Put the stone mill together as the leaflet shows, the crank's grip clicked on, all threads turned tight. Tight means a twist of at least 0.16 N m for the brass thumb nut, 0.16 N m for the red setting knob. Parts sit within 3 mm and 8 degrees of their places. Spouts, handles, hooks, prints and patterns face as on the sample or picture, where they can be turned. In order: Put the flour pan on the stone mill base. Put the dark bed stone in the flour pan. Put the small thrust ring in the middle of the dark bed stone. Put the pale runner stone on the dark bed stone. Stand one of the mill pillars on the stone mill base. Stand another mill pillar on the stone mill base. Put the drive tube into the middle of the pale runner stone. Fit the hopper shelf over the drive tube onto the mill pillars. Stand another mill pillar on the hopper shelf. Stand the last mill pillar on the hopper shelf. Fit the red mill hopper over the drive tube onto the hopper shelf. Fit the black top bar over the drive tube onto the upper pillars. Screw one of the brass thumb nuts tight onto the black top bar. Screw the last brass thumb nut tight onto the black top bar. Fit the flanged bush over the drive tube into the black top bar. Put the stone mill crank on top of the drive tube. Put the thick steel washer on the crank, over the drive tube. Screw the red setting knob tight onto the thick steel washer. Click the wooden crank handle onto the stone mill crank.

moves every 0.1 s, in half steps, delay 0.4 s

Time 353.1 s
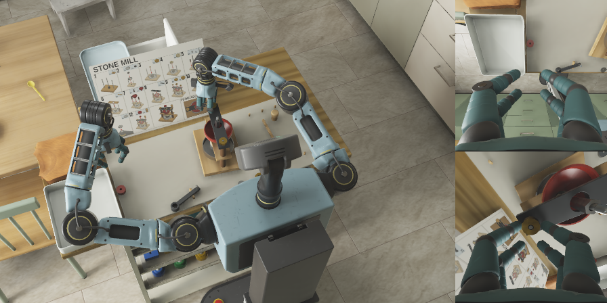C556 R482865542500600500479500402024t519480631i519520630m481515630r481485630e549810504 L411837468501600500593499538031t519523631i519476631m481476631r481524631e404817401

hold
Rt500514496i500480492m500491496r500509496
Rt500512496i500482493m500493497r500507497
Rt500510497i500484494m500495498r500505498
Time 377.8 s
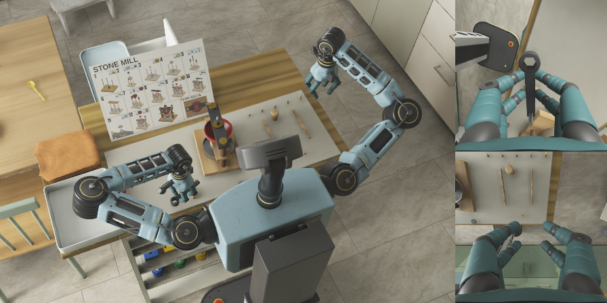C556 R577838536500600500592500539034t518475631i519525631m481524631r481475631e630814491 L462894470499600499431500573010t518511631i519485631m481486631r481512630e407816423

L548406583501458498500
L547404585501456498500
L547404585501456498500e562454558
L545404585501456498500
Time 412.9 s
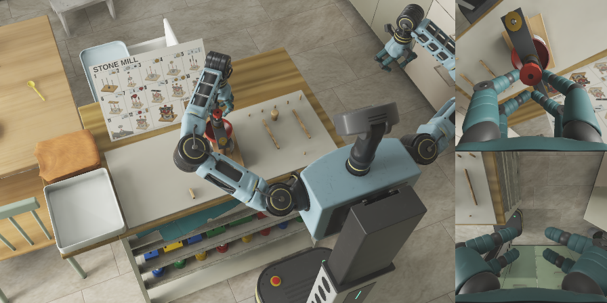C556 R640838562500600500592500538034t519475609i519525610m481525609r481474610e693816517 L492853527500600500401500515026t518520630i519478631m481493626r481507626e474810453

hold
hold
hold
hold
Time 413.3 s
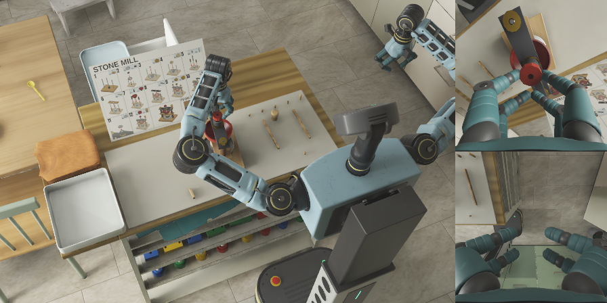C556 R640838562500600500592500538034t519475609i519525610m481525609r481474610e693816517 L492855527500600500401500515026t518520630i519478631m481493626r481507626e474811453

L503504497500522500500
L507504496500546500500
L512504493500580500500
L514504489500606500500
L515504486500622500500e495506494
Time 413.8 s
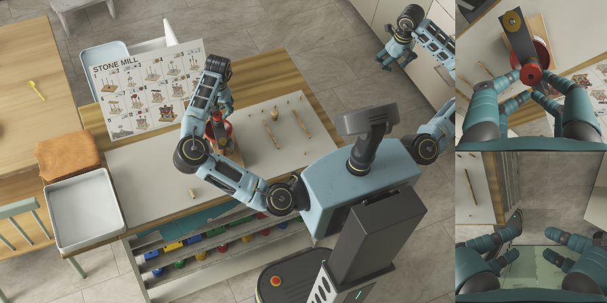C556 R641838562500600500592500538034t519475609i519525610m481525609r481474610e693816517 L492855527500600500401500517026t518520630i519478631m481493626r481507626e474811453

L514504481500628500500e494508492
L510504480500630500500e493506488
L507504477501630498500
L503504476501630498500
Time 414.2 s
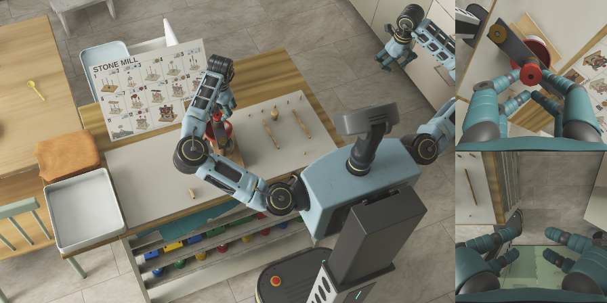C556 R641838562500600500592500538034t519475609i519525610m481525609r481474610e693816517 L494855526500600500419500559026t518520630i519478631m481493626r481507626e473812453

L499504475501630498500
L495504475500630500500
L490504476500630500500
L487504479498630499500e493510483
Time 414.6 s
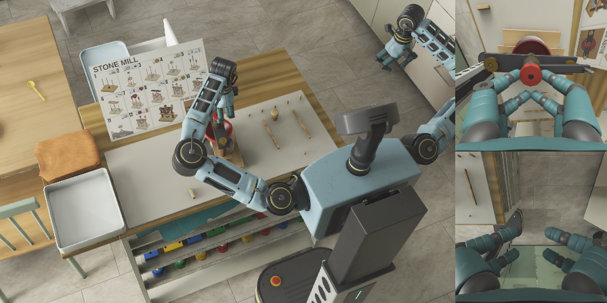C556 R641838562500600500592500538034t519475609i519525610m481525609r481474610e693816517 L496855523499600500482500598026t518521631i519479631m481493626r481507626e472813452

L482504482498630499500e494506486
L479504485498630499500
L479504487498630499500
L478504491500628500500
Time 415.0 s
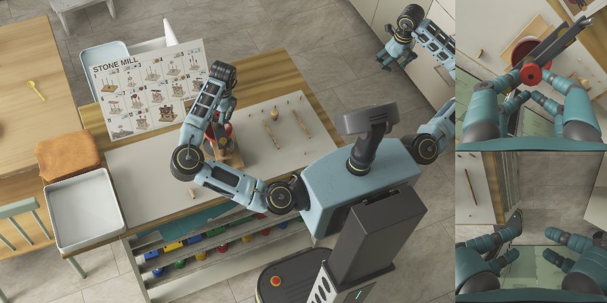C556 R641838562500600500592500538034t519475609i519525610m481525609r481474610e693816517 L495855520499600500563500578026t518521631i519479631m481493626r481507626e470816448

L476504495500628500500
L477504501500630500500
L478504504498630499500e501504504
L479504508498630499500e503498509
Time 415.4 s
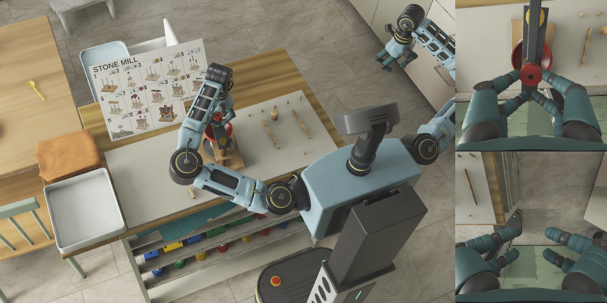C556 R641838562500600500592500538034t519475609i519525610m481525609r481474610e693816517 L492855518499600500599501512026t518521631i519479631m481493626r481507626e469817446

L482504511498630501500
L485504514499630502500
L487504515499626502500
L492504514500608500500
